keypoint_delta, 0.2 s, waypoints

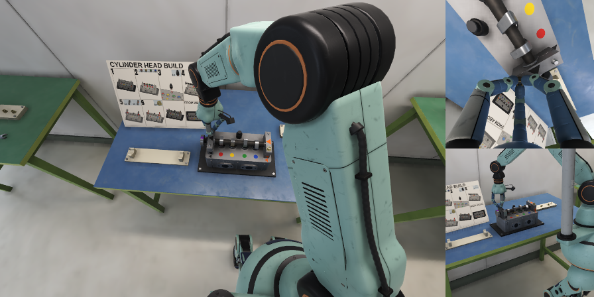R -44 577 412, 1 100 -1, -93 0 -38, 7, tips 0 -12 146, 10 5 146, -9 6 146. Base. Camera 736, 0 87 49, 100 0 0

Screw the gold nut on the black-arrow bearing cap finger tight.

R500499498504499476496500528t500520488i475486482m525485481 B499500500
